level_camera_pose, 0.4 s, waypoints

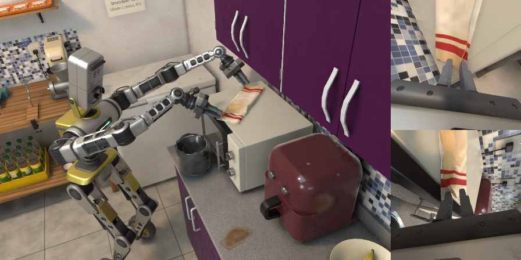R 18 867 1306, 87 47 -14, 46 -88 -7, 16. L 172 869 1578, 58 69 -43, -55 72 42, 16. Camera 1163, -6 59 81, 99 10 0
R505717577587547486546412493016 L543717644558569457445572542016

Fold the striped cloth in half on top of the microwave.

R496714577587548487548412493016 L535713650558569458444572541016
